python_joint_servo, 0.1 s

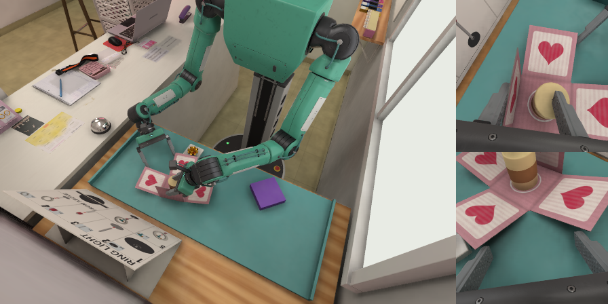R joints 6 14 -1 100 -122 78 -60, 562 -187 32, 34 69 -64, 90 -43 1, 109. L joints 29 -2 -23 84 37 -80 137, 651 -44 91, 24 -61 -76, -94 -33 -4, 56. Torso joints 764. Base. Camera 924 301 900, -52 -26 -82, -52 85 6
right.servo_j([0.101, 0.247, -0.019, 1.739, -2.135, 1.369, -1.041])
right.gripper.move(0.109)
left.servo_j([0.508, -0.030, -0.410, 1.467, 0.653, -1.402, 2.383])
left.gripper.move(0.056)
torso.move(0.764)
base.move(0.000, 0.000, 0.000)

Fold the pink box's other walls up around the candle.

right.servo_j([0.103, 0.245, -0.023, 1.737, -2.140, 1.365, -1.042])
right.gripper.move(0.110)
left.servo_j([0.505, -0.029, -0.416, 1.458, 0.638, -1.387, 2.379])
left.gripper.move(0.055)
